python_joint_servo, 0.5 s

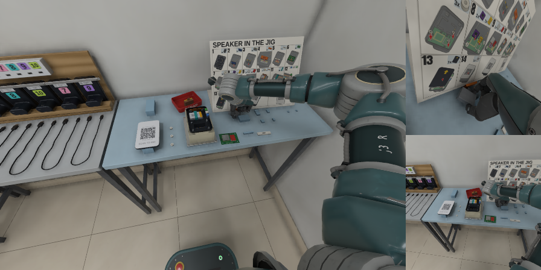R joints 100 43 -116 92 60 -81 110, 619 -263 19, 0 0 -100, 56 -83 0, 11, tips 15 29 124, 15 68 125, 6 44 66, -10 40 58, -21 40 53. Torso joints 580. Base. Camera 130 -17 496, 63 -11 -77, -18 -98 0
arm.servo_j([1.748, 0.757, -2.022, 1.602, 1.049, -1.421, 1.927])
arm.gripper.move(0.011)
arm.move_thumb(0.015, 0.029, 0.124)
arm.move_index(0.015, 0.068, 0.125)
arm.move_middle(0.006, 0.044, 0.066)
arm.move_ring(-0.010, 0.040, 0.058)
arm.move_little(-0.021, 0.040, 0.053)
torso.move(0.580)
base.move(0.000, 0.000, 0.000)

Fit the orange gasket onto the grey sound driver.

arm.servo_j([1.772, 0.757, -2.036, 1.661, 1.048, -1.417, 1.932])
arm.gripper.move(0.000)
arm.move_thumb(0.016, 0.044, 0.120)
arm.move_index(0.017, 0.054, 0.122)
arm.move_middle(0.006, 0.045, 0.063)
arm.move_ring(-0.010, 0.041, 0.057)
arm.move_little(-0.021, 0.041, 0.051)
